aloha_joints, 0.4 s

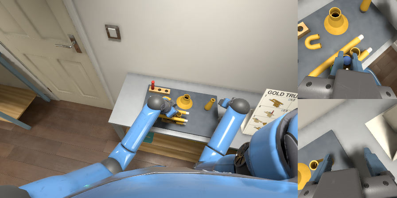R joints 44 -2 115 0 -78 0, 413 -532 129, 42 -40 -82, -69 -72 0, 80. L joints -45 14 98 14 -80 -23, 431 -212 143, 20 -54 -82, -94 -35 0, 21. Torso joints 719. Base. Camera 99 -11 831, 53 -9 -84, -16 -99 0
[-0.785, 0.250, 1.704, 0.252, -1.388, -0.403, 0.22, 0.761, -0.034, 2.014, 0.002, -1.366, 0.004, 0.85, 0.719, 0.000, 0.000, 0.000]

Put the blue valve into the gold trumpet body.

[-0.782, 0.253, 1.700, 0.257, -1.392, -0.401, 0.38, 0.761, -0.034, 2.014, 0.002, -1.366, 0.004, 0.85, 0.719, 0.000, 0.000, 0.000]
